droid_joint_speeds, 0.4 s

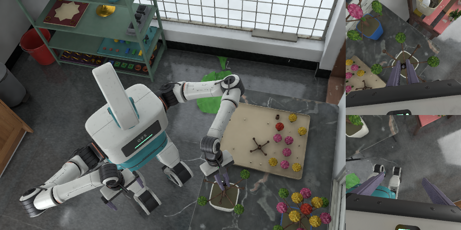R joints 147 50 -106 118 -45 98 -113, 300 -199 329, 0 0 -100, 0 -100 0, 128. L joints 116 38 -97 104 -85 83 -124, 512 142 248, 34 -5 -94, -17 -99 -1, 18. Torso joints 246. Base. Camera 865 -186 1671, -47 23 -85, 63 76 -14

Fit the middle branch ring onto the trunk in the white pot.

[0.00, 0.00, 0.00, 0.00, 0.00, 0.00, 0.00, 0.00, -0.08, 0.02, -0.12, 0.09, -0.12, -0.15, 0.07, 0.77, 0.002, 0.000, 0.000, 0.000]
